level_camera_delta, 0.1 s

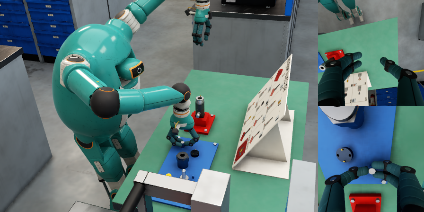R 27 932 1108, 1 100 -2, -95 1 32, 6, tips 0 -13 129, 12 9 130, -12 11 131. L 145 693 1536, 0 100 -1, 57 1 82, 42, tips 0 30 146, 12 -29 147, -12 -30 147. Base. Camera 1849, -4 56 83, 100 7 0

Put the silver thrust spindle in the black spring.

R502479501500500500496t500502499i500498498m500497498 Lt500500500i500500500m500500500 B500500500
